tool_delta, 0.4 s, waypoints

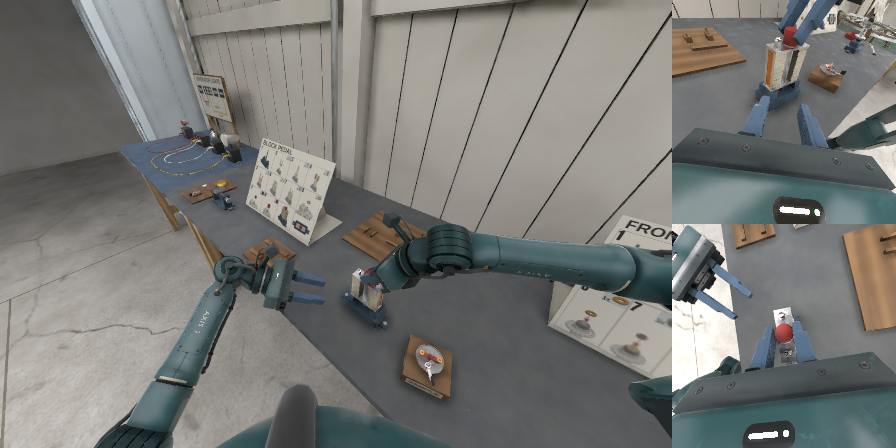R 79 403 340, -46 79 41, 67 1 74, 24. L -40 458 335, 94 34 1, 1 2 -100, 40. Base. Camera 548, 0 60 80, 100 0 0

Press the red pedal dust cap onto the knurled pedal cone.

R500501502500500500476
